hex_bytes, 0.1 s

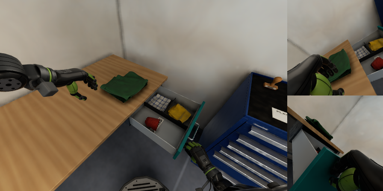R 252 683 223, -25 73 63, -28 -68 68, 5, tips 15 36 124, 21 55 125, 4 57 126, -13 58 122, -28 60 110. L -220 304 314, 10 98 17, -48 20 -85, 40, tips 15 -19 124, 21 -74 125, 4 -74 125, -13 -75 122, -27 -77 109. Base. Head -6 46. Camera 1403, 0 72 70, 100 0 0

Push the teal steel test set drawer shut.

83E85484B7F28167D2EC0800800800800800800800800800800800800800800800800800800800800800959800800800800800800800800800800800800800800800800800800800800
